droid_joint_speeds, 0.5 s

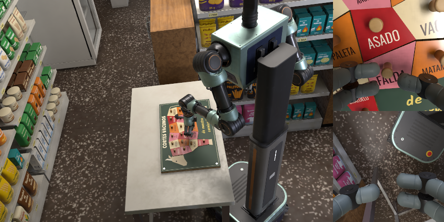R joints -35 3 122 5 -89 -119, 217 -237 898, -4 4 -100, -51 86 6, 18, tips 0 -18 129, 12 17 131, -12 17 130. L joints -29 -3 112 -3 -85 120, 245 228 862, -3 0 -100, 51 -86 -2, 18, tips 0 18 129, 12 -17 130, -12 -17 130. Torso joints 908. Base. Camera -803 1048 2375, 60 -39 -70, -64 -76 -12

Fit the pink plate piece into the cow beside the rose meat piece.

[0.00, 0.00, 0.00, 0.00, 0.00, 0.00, 0.86, 0.000, 0.000, 0.000, 0.000, 0.000, 0.000, 0.000, 0.000, 0.000, -0.14, 0.12, 0.48, 0.11, -0.35, 0.05, 0.68, 0.000, 0.017, 0.004, 0.000, -0.015, 0.000, 0.000, -0.015, 0.000, 0.000, 0.000, 0.000, 0.000]
